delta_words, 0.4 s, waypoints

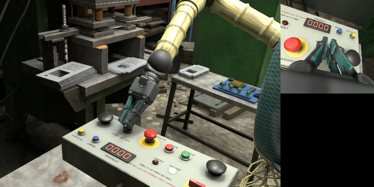R -13 465 786, -43 67 -60, -81 0 58, 10. Base. Camera 1371, 3 42 91, 100 -6 0

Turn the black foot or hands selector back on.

R left 1 down 1 ccw 3 close 10 B500500500
